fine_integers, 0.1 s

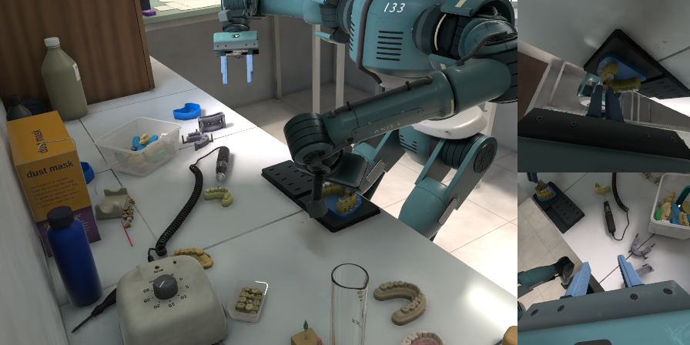R 396 -181 142, 32 54 -77, 86 -51 0, 50. L 413 275 66, -62 -28 -73, 41 -91 0, 8. Base. Camera 895 838 515, -41 -77 -49, -87 50 -6
39605,-18124,14171,-23303,-13305,-8336,4977,41281,27457,6618,27262,5841,-10728,768,0,0,0

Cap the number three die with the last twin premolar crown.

39600,-18107,14160,-23305,-13306,-8337,4977,40870,27371,6018,27263,5935,-10617,587,-1,-1,0
